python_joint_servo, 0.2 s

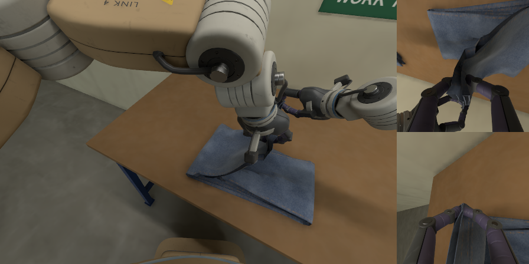R joints 120 52 -116 127 -44 -31 -75, 505 -232 1007, 75 26 -61, -32 -67 -67, 0, tips 0 -10 145, 0 5 143. L joints 115 -14 -91 88 -61 -2 87, 362 -161 1006, 29 -46 -84, 39 85 -34, 2, tips 0 10 143, 0 -8 143. Torso joints 452. Base. Head 3 49. Camera 102 0 1319, 66 4 -75, 6 -100 0
right.servo_j([2.086, 0.911, -2.019, 2.217, -0.769, -0.537, -1.307])
right.gripper.move(0.000)
right.move_thumb(0.000, -0.010, 0.145)
right.move_index(0.000, 0.005, 0.143)
left.servo_j([2.005, -0.236, -1.590, 1.535, -1.063, -0.033, 1.513])
left.gripper.move(0.002)
left.move_thumb(0.000, 0.010, 0.143)
left.move_index(0.000, -0.008, 0.143)
torso.move(0.452)
base.move(0.000, 0.000, 0.000)
head.move(0.058, 0.848)

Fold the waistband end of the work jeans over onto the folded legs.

right.servo_j([2.084, 0.906, -2.020, 2.212, -0.770, -0.538, -1.306])
right.move_thumb(0.000, 0.020, 0.125)
right.move_index(0.000, -0.034, 0.114)
left.servo_j([2.003, -0.231, -1.589, 1.542, -1.061, -0.036, 1.513])
left.gripper.move(0.000)
left.move_thumb(0.000, -0.016, 0.127)
left.move_index(0.000, 0.029, 0.116)
base.move(-0.012, -0.025, 0.000)
